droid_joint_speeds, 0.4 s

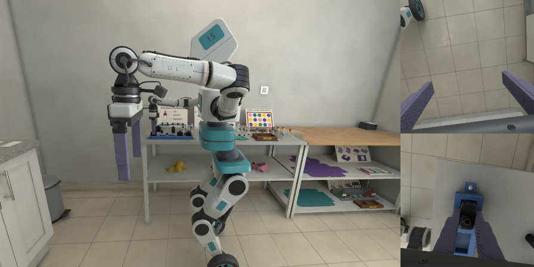R joints 61 62 -56 96 -103 98 29, 467 -379 51, 0 0 -100, 0 -100 0, 26. L joints -12 115 11 72 114 -95 -12, 386 600 244, 0 0 -100, 0 100 0, 128. Torso joints 317. Base. Camera 254 1079 469, -11 -96 -28, -99 10 4

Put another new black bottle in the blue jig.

[0.00, 0.00, 0.00, 0.00, 0.00, 0.00, 0.00, 0.69, 0.00, 0.00, 0.00, 0.00, 0.00, 0.00, 0.00, 0.00, 0.000, 0.000, 0.000, 0.000]
